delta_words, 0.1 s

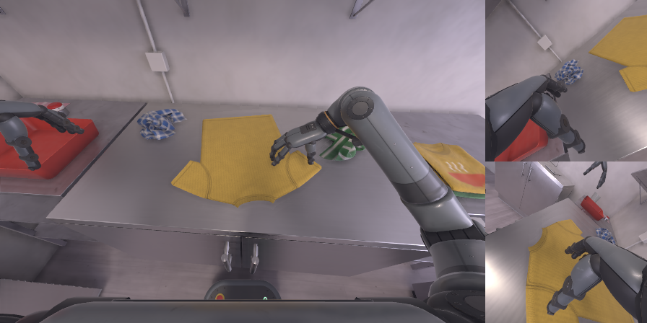R 160 389 347, -2 100 0, -100 -2 4, 96, tips 17 -13 122, 29 106 123, 6 107 125, -18 107 121. L -437 258 279, 0 100 0, -3 0 -100, 96, tips 17 13 122, 29 -106 123, 6 -107 125, -18 -107 121. Base. Head 0 49. Camera 484, 0 75 66, 100 0 0

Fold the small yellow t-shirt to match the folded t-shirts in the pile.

R down 3t500500500i500500500m500500500r500500500 L right 31 down 9 away 5 cw 5 B500500500 E499500
